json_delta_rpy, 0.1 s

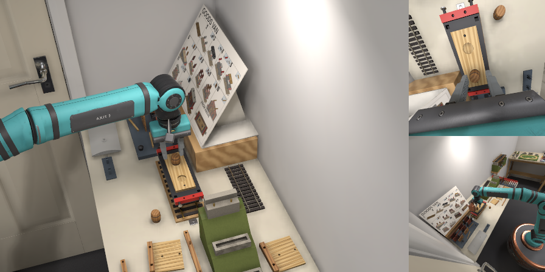R 810 14 132, 0 0 -100, -98 21 0, 39. Base. Camera 353 -1095 1243, 34 67 -66, 87 -48 -4

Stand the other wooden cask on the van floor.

{"arm": {"position": {"x": -18.9, "y": -16.7, "z": -3.3}}}
